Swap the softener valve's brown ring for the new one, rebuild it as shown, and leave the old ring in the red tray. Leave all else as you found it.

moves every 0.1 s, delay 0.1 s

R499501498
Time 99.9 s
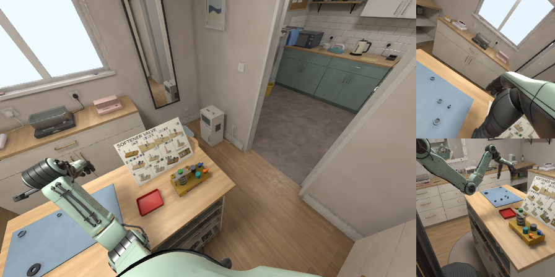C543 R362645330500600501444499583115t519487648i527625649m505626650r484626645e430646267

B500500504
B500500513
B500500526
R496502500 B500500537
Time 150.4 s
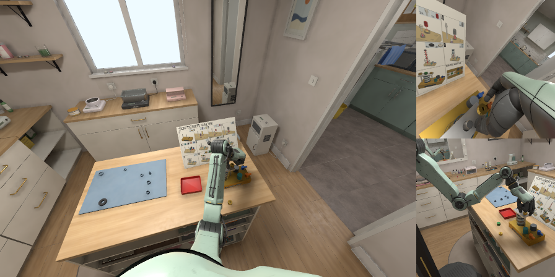C542 R535674387500600501582500557028t519523649i520589650m508553589r487549580e498658294

Rt500505500i500494500
Rt500509500i500491500
R500502502499498500500t500510500i501490500
R500502502499484500500t500510500i501494500
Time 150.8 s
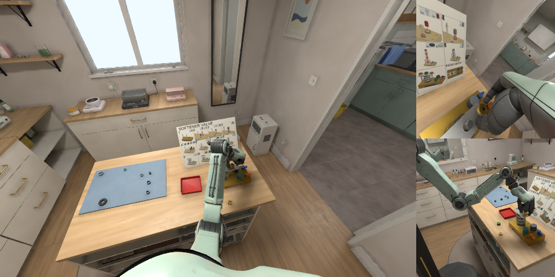C542 R535674387500600500582500558018t520530649i520582650m508553589r487549580e499658294

R500503502500468500500t500503500i501494500
R500503502500461500500t500500499i500497499
R501502502501460501500t500505498i501492498m500500498r500500498
R501502502501461501500t501511497i502488496m500500496r500500496
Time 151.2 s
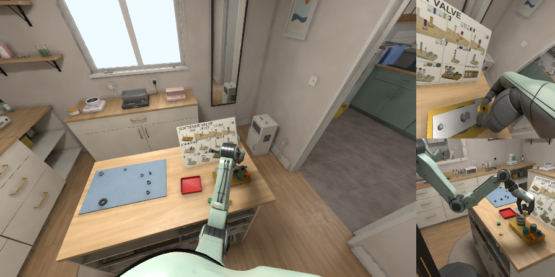C542 R535674388501600499546501589012t520534648i521577650m508553589r487549580e502659291

R500501501500460501500t501513497i502487496
R499501501500460501500t500513497m500500496r500500496
R499501502501459501500m500500496r500500497
R500501501500459501500m500500496r500500497
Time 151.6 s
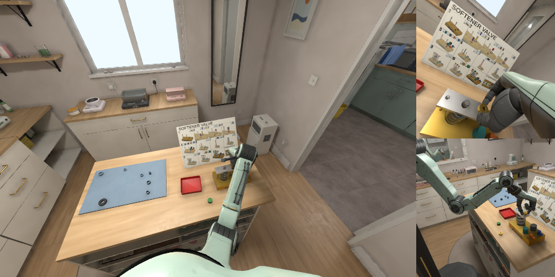C542 R535674387501600499488501599010t520535648i521575650m508553584r487549575e510658291

R500501501500458501500m500500496r500501497
R500501502500457501500
R500500502500457501500i502487496m500500496r500501497
R500500501499457501500
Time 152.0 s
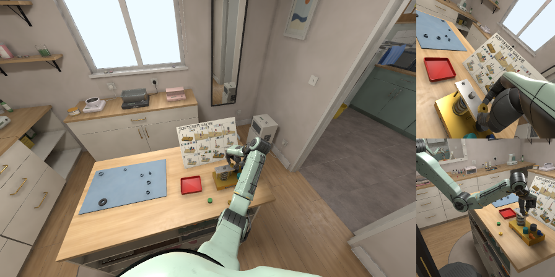C542 R535674387501600500430500571009t520536648i521576650m508553580r487550571e519650300

R500499502499470501500m500501497r500501497
R500498502500488501500
hold
R500500501
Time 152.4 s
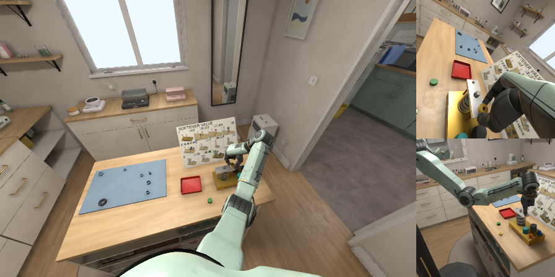C542 R535673387500600501409500542010t519536648i521576650m508554576r486551568e524641309

hold
R500502503499500500500
hold
hold
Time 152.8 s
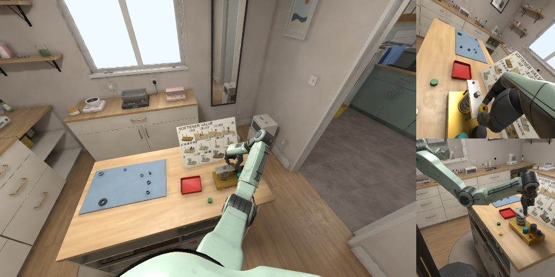C542 R535673387500600500409500542010t519536648i521576650m508554576r486551568e524640310

R500497500500502500500
R501492499500505500500
R503492493500509500500
R504495486500512500500
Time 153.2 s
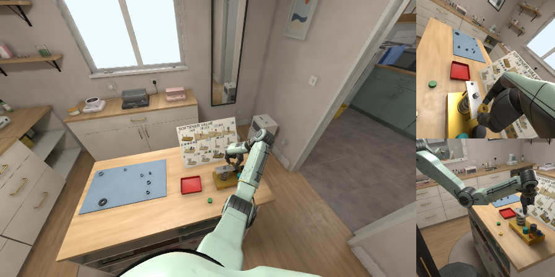C542 R535670386500600500412500547010t519536648i521576650m508554576r486551568e524641309

R506501481500515500500
R507508477500517500500
R507513476499518500500
R506515477499518500500
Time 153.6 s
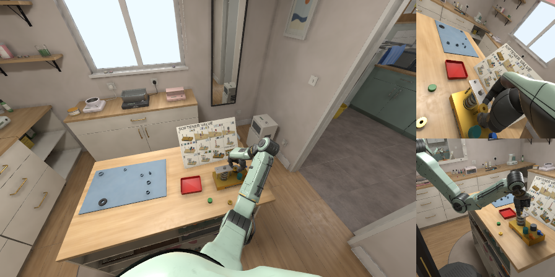C542 R538671377500600500426500567010t519536648i521576650m508554576r486551568e522650299

R506517478500519500500
R506519479500519500500
R506520479499518500500
R506521480499518500500
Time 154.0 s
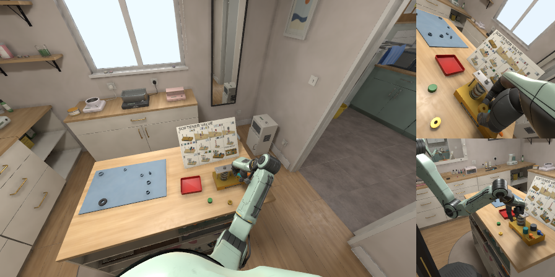C542 R541678366500600500448500585010t519536648i521576650m508554576r486551568e517659285

R505523482500518500500
R505525483500519500500
R504526484500519500500t503512497r500501500
R504526486500518499500
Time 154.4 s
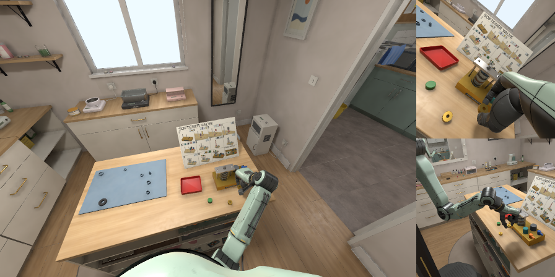C542 R544688358499600500474500597010t519536648i521576650m508554576r486551568e510666271

R503527488499518499500
R502529491499519500500
R502529494500518499500
R501529496500517499500
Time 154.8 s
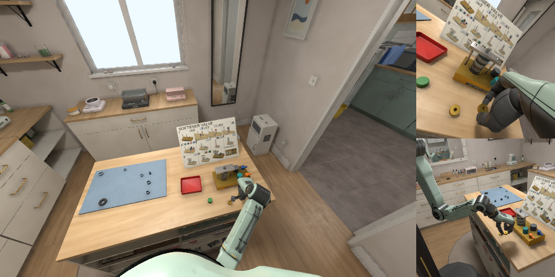C542 R546699352499600500503500600010t521536648i521575650m508554576r486552568e502669260

R500525498500512499500
R499521500500506499500
R499514502500502500500t500512497
hold
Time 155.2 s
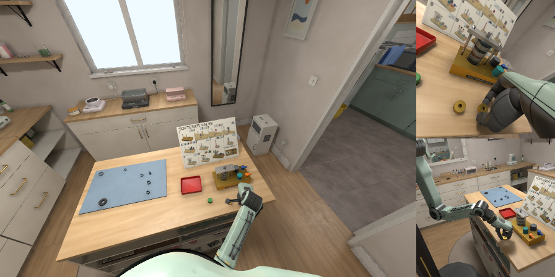C542 R546709351500600500518500598010t521536648i521575650m508554576r486552568e497670254

R500502501
hold
hold
hold
R500503502t500508498i501492498
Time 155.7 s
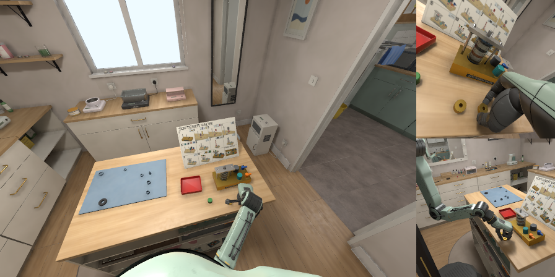C542 R546709351500600500518500598010t520536648i521575650m508554576r486552568e497670254

Rt500502500i500498500
Rt500499500i500501500
R499501501
R500500501t500499500i500501500
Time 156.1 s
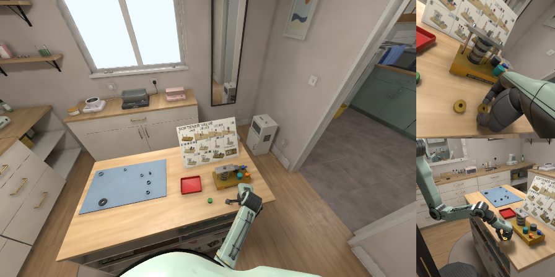C542 R546709352500600500518500598012t520534649i521577650m508554576r486552568e497670254

R500498501
R500493501t500496500i499503500
R499489501t500493500i499507500m500498504r500498504
R499485501t500490500i499511500m500497505r500499506
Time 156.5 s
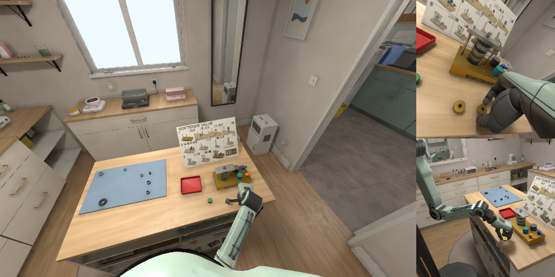C542 R546707351500600500518500598015t520533649i520578650m508554576r486552568e497670254

R500483502t500492500i500509500m500498509r500499506
R500489502m500500508r500499506
Ri500502500m499501507r500499505
Rr500499504
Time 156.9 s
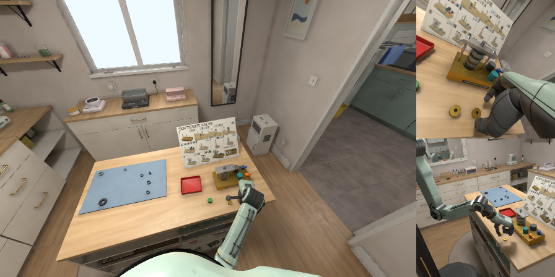C542 R546701351500600500518500598029t520523649i520589650m508551585r487550575e498670256

hold
Ri500501500
Rt500496501i500505501m500501506r500499502
Rt500486502i501517502m499502523r500498516
Rt500475501i504526501m498526549r498513546
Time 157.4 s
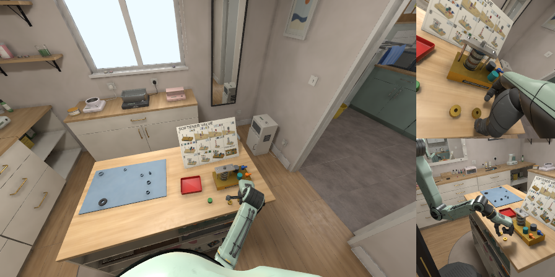C542 R546701351500600500518500598032t520521649i520592650m508552590r487548580e498670256

Rt500472498i504525498m498564551r497547561
Rt500480497i503516497m499561532r497576544
Ri504507498m500542509r500554517
Rm500518500r501526500
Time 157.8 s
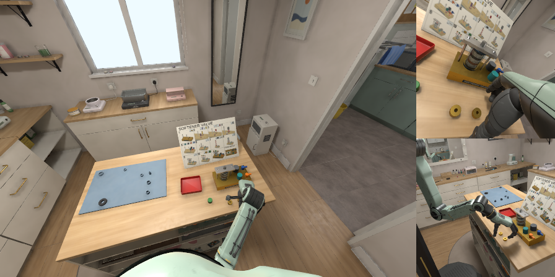C542 R546701351500600500517500598106t520490648i524623650m505607650r483594646e498670256

Ri502501500r500512498
R499500501t500501501i501496501m500498500r500502499
R499492502500499500500t500505501i500492501m500493500r500495499
R498482504500497500500t500508501i500490500m500490500r500489500
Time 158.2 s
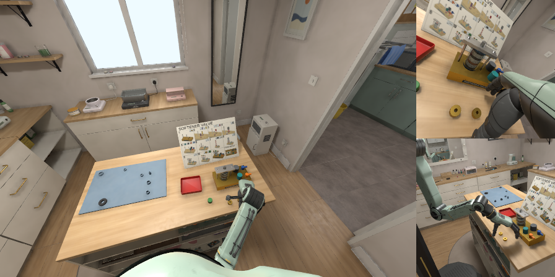C542 R546700351500600500518500598115t520487648i527624649m505624650r484623646e498670256

R494471510500494500500t500510501i500490500m500490500r500489500
R489464517499491500500t500510501i500490500m500489500r500489500
R485463523499490500500i500490500m500489500r500490500
R483464528500490500500t500504499i500490500m500490500r500495500
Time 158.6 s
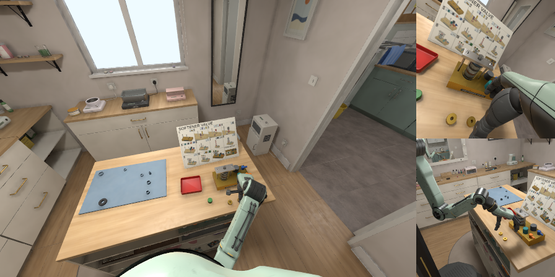C542 R543688355500600500509500600092t520498650i527609650m505610650r484608645e502669263

R481466530500490501500t500503498i500496500m500495500r500495500
R479469532499490501500t500506499i500497500m500497500
R477473534499490501500t500509500
R477478536500490501500t500501500i500497500m500498500
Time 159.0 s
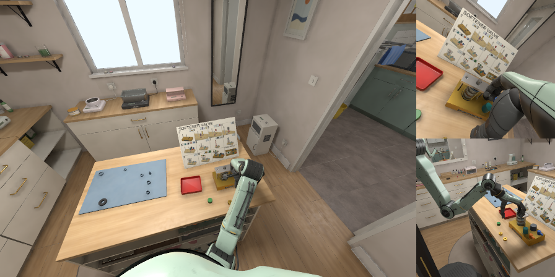C542 R535672367500600500493500600077t520505649i527601650m506601650r484601645e507664278

R477487536501490500500t500505500i500495500m500497499
R479498532501491500500t500501500i500501500m499500500
R486509522500494501500i500501500m499500500
R494516511500496501500t500502500i500502500m500501500
